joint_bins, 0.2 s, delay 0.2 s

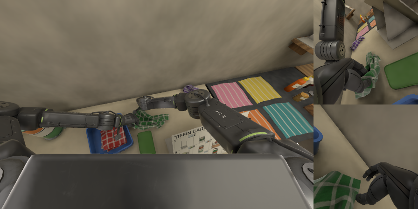R joints 59 -3 -112 59 28 -39 75, 503 121 846, 1 0 -100, 88 48 0, 42, tips 13 12 104, 20 66 105, 5 66 105, -8 34 55, -18 33 50. L joints 67 60 -120 126 15 -30 48, 330 138 927, 0 0 -100, -56 83 0, 0, tips 13 -36 102, 19 -48 104, 5 -47 104, -8 -36 47, -18 -35 43. Torso joints 886. Base. Head 0 60. Camera 121 2 1539, 50 0 -87, 0 -100 0

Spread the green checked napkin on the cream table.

123 128 134 124 125 129 122 131 128 128 128 128 128 128 128 128 128 128 128 128 128 128 128 129 128 128 129 129 128 128 0 128 128 128 128 128 128 128 128 128 128 128 128 128 128 128 127 128 128 128 128 128
